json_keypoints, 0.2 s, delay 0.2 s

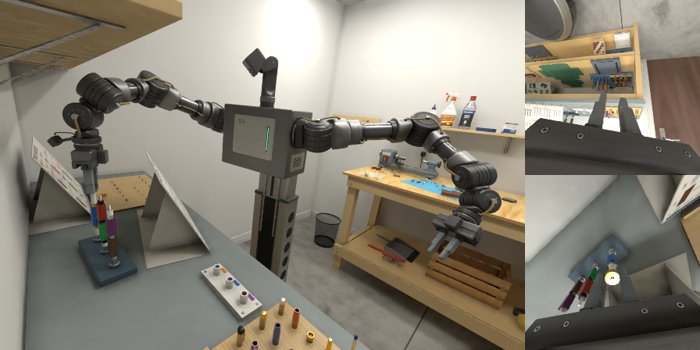R 667 -168 1064, 0 0 -100, -58 -82 0, 23. L 95 702 974, 59 -32 -74, 54 84 7, 22. Base. Camera 917 616 1341, -79 -55 -28, -59 80 9
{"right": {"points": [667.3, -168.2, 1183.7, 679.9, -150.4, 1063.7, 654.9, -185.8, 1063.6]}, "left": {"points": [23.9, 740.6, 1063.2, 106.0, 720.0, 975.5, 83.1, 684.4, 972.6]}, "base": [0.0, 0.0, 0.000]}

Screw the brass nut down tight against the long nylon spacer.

{"right": {"points": [666.6, -168.7, 1183.6, 677.2, -153.1, 1063.6, 656.3, -184.0, 1063.6]}, "left": {"points": [23.6, 740.1, 1064.0, 105.6, 719.6, 976.2, 82.7, 684.0, 973.4]}}
